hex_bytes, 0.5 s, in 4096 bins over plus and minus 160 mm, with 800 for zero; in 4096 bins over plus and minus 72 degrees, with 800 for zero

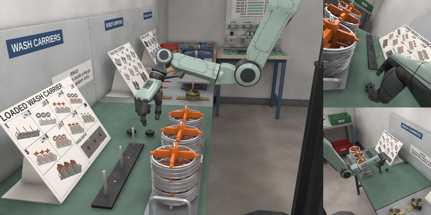R -54 463 1115, 3 100 -2, -66 0 -75, 36, tips 19 19 149, 20 94 150, 8 53 89, -13 48 80. Base. Camera 543, -1 35 94, 100 2 0

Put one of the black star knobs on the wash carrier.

7877FA9608027E27E9B05800800800800800800800800800800800800800800800
